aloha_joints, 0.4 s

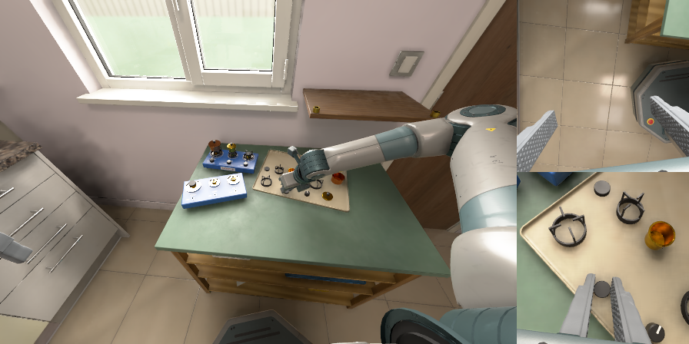R joints 96 47 -117 126 -129 62 80, 587 -210 801, 44 9 -89, 20 -98 0, 22. L joints 0 88 31 133 111 -113 47, 331 466 1025, 0 0 -100, 0 -100 0, 128. Torso joints 623. Base. Head -10 43. Camera 135 -13 1353, 72 -12 -69, -17 -99 0
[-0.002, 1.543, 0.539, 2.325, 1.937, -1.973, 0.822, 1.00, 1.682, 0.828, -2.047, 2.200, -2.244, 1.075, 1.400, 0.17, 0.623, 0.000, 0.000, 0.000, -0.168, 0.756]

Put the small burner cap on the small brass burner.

[-0.002, 1.542, 0.540, 2.325, 1.937, -1.974, 0.822, 1.00, 1.720, 0.825, -2.029, 2.213, -2.192, 1.096, 1.388, 0.00, 0.623, 0.000, 0.000, 0.000, -0.167, 0.756]
